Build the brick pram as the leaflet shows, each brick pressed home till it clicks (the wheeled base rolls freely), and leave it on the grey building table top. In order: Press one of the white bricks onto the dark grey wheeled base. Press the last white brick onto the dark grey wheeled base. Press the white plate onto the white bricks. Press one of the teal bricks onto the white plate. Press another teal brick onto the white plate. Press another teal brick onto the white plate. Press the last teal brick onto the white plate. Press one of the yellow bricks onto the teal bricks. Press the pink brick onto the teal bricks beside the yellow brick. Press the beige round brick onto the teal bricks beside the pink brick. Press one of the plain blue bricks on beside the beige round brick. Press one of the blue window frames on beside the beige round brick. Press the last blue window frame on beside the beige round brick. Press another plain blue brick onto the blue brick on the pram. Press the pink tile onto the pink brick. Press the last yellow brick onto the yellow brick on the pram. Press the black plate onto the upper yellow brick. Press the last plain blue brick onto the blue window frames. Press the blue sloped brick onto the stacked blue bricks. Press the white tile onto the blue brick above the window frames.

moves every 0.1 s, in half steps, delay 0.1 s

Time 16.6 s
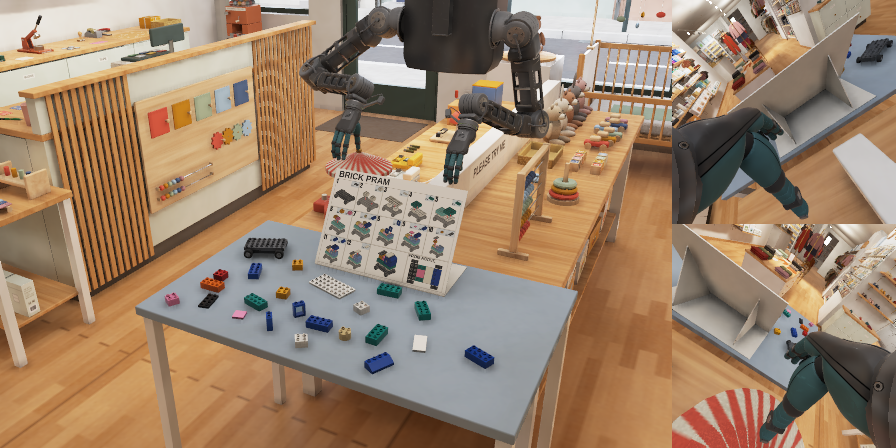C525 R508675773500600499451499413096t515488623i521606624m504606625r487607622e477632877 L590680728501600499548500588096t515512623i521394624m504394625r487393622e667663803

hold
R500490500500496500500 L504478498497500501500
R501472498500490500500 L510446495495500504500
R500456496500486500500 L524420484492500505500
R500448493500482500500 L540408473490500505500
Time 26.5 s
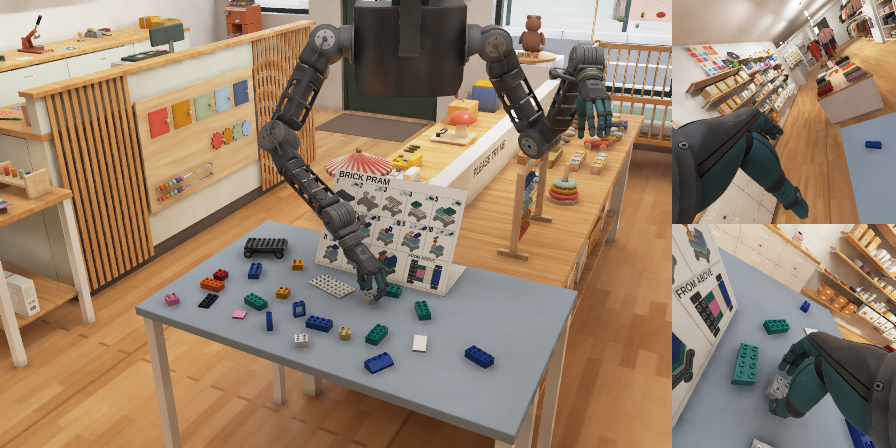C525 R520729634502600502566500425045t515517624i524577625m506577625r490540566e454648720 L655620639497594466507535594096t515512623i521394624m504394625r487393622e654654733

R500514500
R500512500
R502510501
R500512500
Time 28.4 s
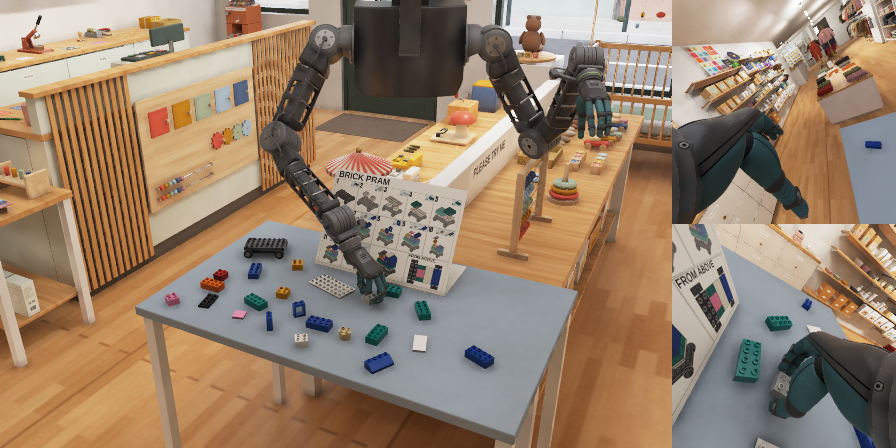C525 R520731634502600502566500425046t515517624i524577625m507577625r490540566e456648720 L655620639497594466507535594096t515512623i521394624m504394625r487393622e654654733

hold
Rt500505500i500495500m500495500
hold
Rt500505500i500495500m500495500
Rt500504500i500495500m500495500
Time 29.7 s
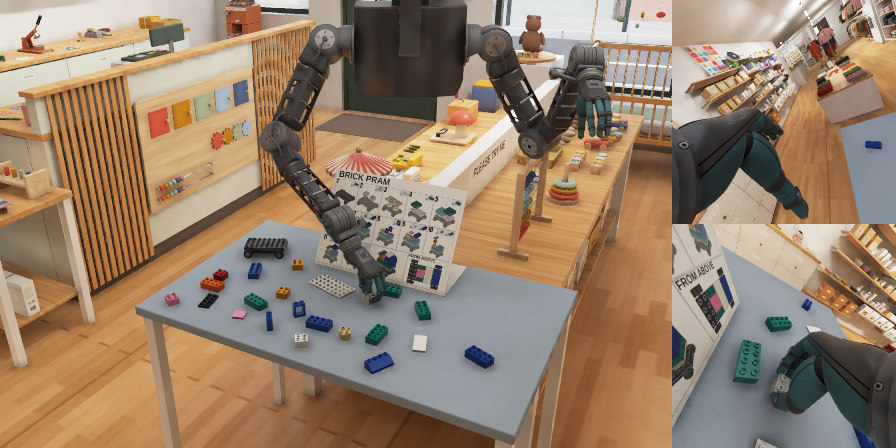C525 R520731634502600502566500425026t515526624i524567625m507568625r490540564e456648720 L655620639497594466507535594096t515512623i521394624m504394625r487393622e654654733

R480458513501492498500r500500497
R453454530500488496500
R430460548501484494500t502527491r500500497
R414468562501480494500
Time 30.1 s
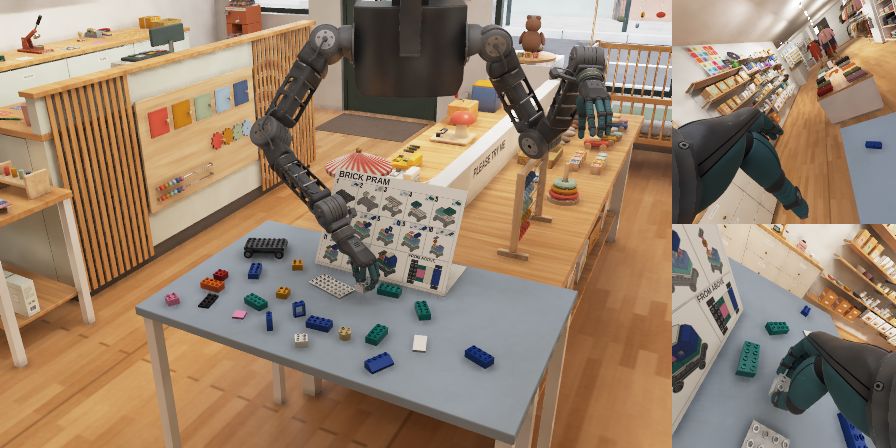C525 R514723639504600502571499430026t516526624i523567625m506567625r490541560e448645722 L655620639497594466507535594096t515512623i521394624m504394625r487393622e654654733

R409474566501478494500
R407482567501478494500r500501498
R407486570503478492500
R408488572504478493500
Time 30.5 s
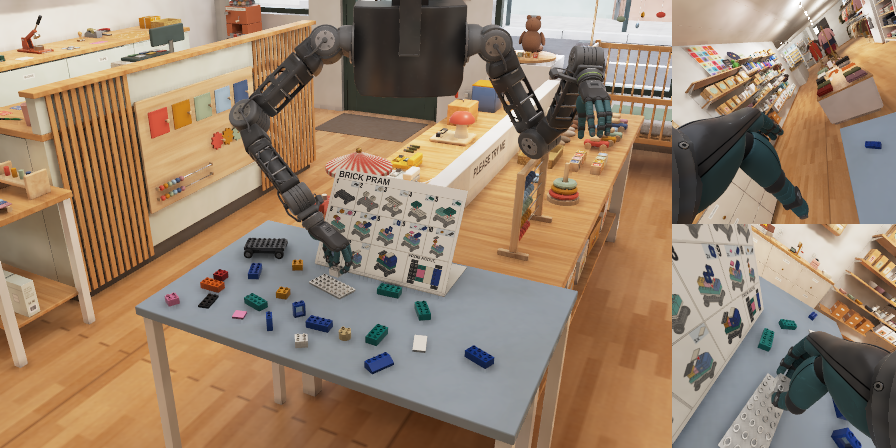C525 R495718652507600503581496441026t515526624i523567625m506567625r490541558e432635732 L655620639497594466507535594096t515512623i521394624m504394625r487393622e654654733

R408492572503480495500r500501499
R410492573501480494500
R410494573503478492500
R411496575504478493500
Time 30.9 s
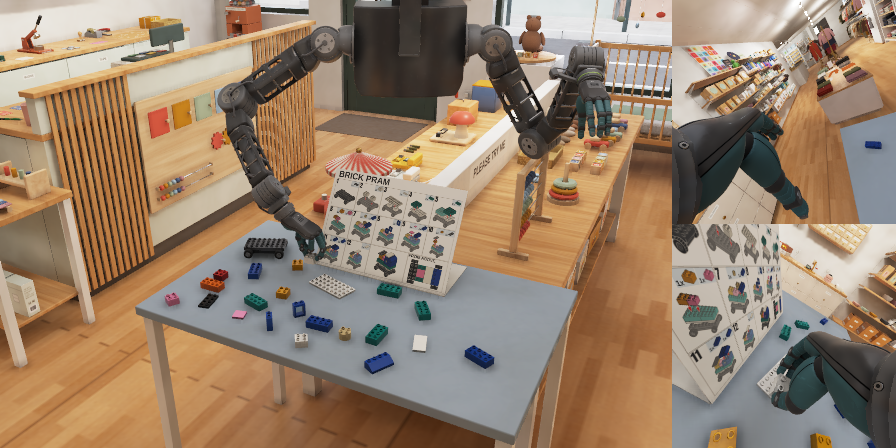C525 R477716668511599505588493454026t515526624i523567625m506567625r490542556e422625744 L655620639497594466507535594096t515512623i521394624m504394625r487393622e654654733

R411498575503478495500
R414498578503478495500
R414498578503478495500
R414498578503478495500
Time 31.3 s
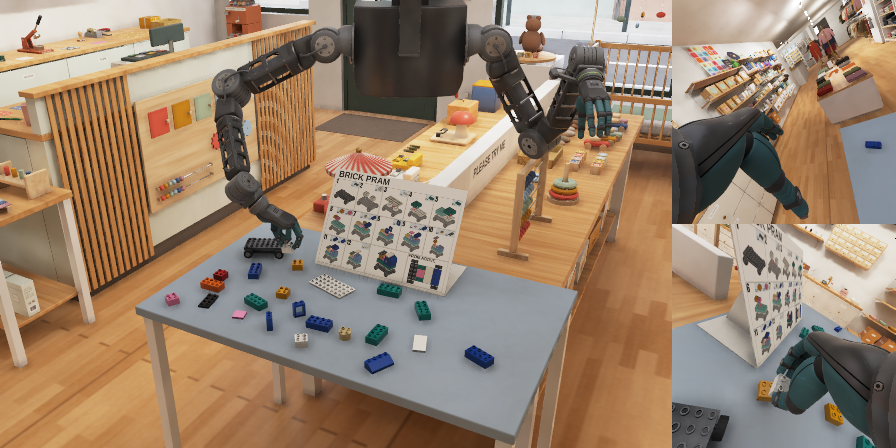C525 R458716684513599509594490468026t515526624i523567625m506567625r490542556e417616752 L655620639497594466507535594096t515512623i521394624m504394625r487393622e654654733

R417500578505478496500
R422500576505480496500
R431502570505482496500
R440504562505484496500
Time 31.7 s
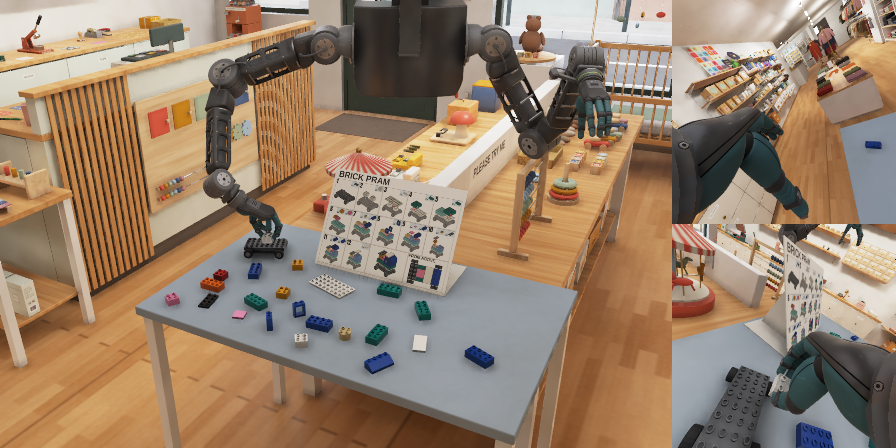C525 R442715700515598513598488482026t515526624i523567625m506567625r490542556e414609756 L655620639497594466507535594096t515512623i521394624m504394625r487393622e654654733

R453508549504488498500
R467516534501490498500
R480518521501494498500
hold
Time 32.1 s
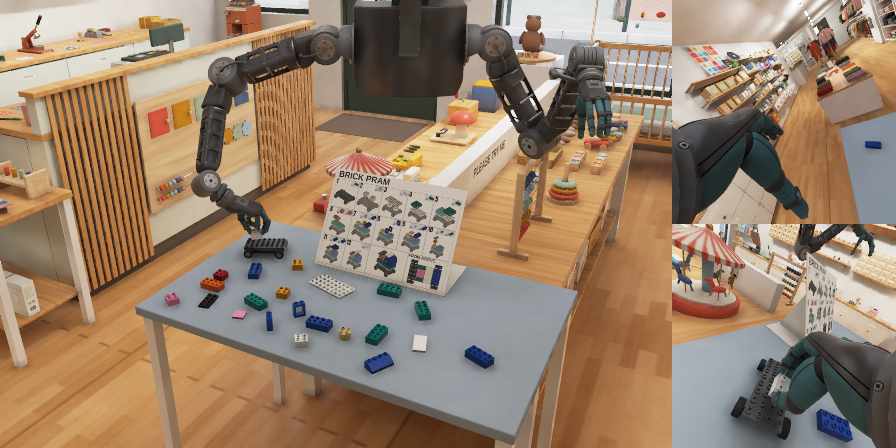C525 R433718710516597516598486490026t515526624i523567625m506567625r490542556e414607757 L655620639497594466507535594096t515512623i521394624m504394625r487393622e654654733

hold
hold
R497500501502500501500
R494500501
R490500501503500499500
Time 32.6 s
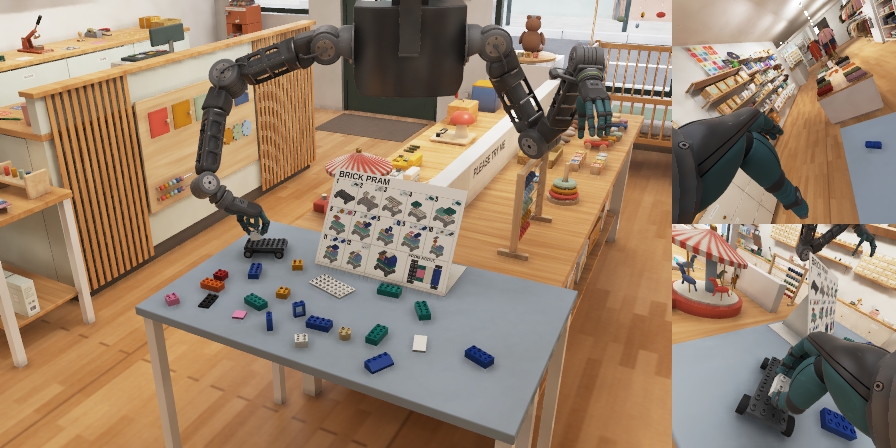C525 R432718710516597517599486490026t515526624i523567625m506567625r490542556e414609757 L655620639497594466507535594096t515512623i521394624m504394625r487393622e654654733

R488502500503500499500e501502491
R493504500
R498508499
R502512501
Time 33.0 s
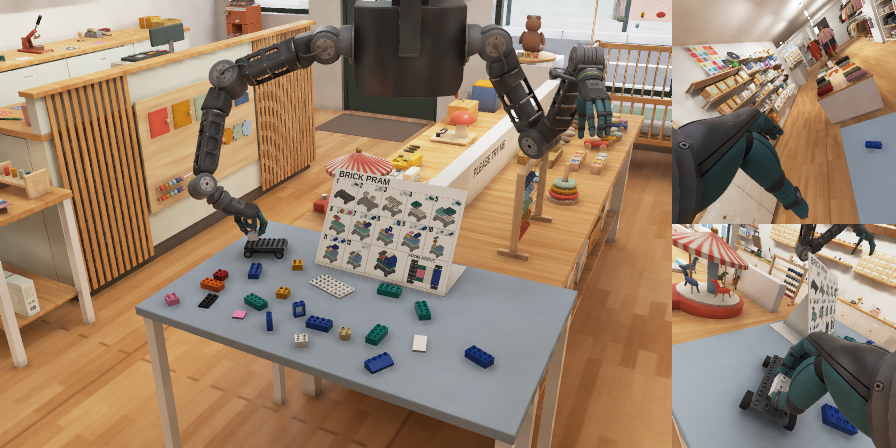C525 R431719710516597519598486490026t515526624i523567625m506567625r490542556e414609756 L655620639497594466507535594096t515512623i521394624m504394625r487393622e654654733

R502512501
R500510500
R500510500
R502508501
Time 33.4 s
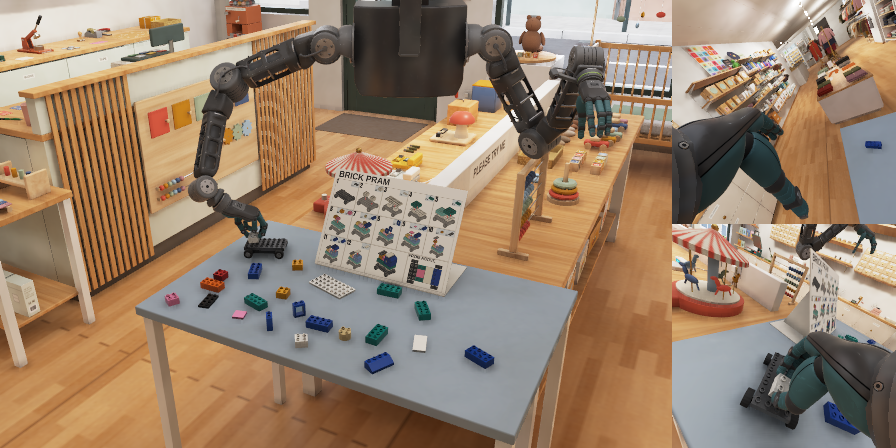C525 R431721710516597519598486490026t515526624i523567625m506567625r490542556e415612756 L655620639497594466507535594096t515512623i521394624m504394625r487393622e654654733

R503504499
R503502499
R503500499
R503500502
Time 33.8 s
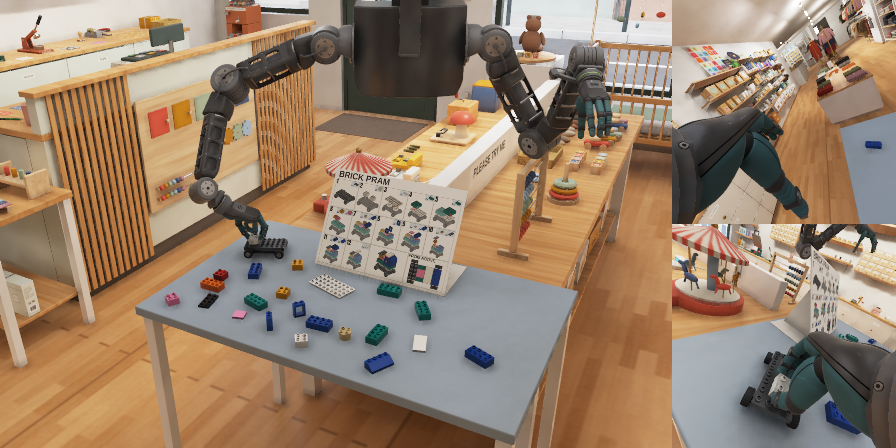C525 R431722710516597519598486490026t515526624i523567625m506567625r490542556e415613756 L655620639497594466507535594096t515512623i521394624m504394625r487393622e654654733

R502500504
R503502507499500502500
R505502508493500507500
R507504507486500515500
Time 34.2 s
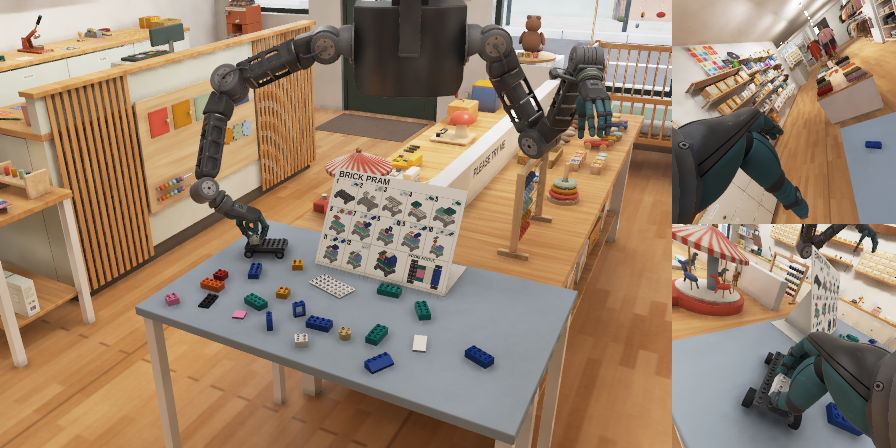C525 R432722711515597518599486490026t515526624i523567625m506567625r490542556e415612756 L655620639497594466507535594096t515512623i521394624m504394625r487393622e654654733

R507504507481500519500
R509504508480500521500
R506508506487500513500
R505510503
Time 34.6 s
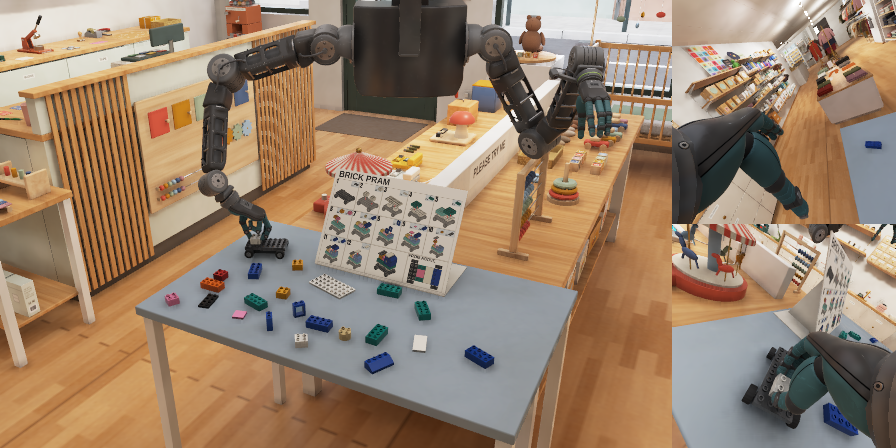C525 R433723712503600507600498491026t515526624i523567625m506567625r490542556e413603758 L655620639497594466507535594096t515512623i521394624m504394625r487393622e654654733

R503514502
R505516503500500500500
R505518503
R500500500
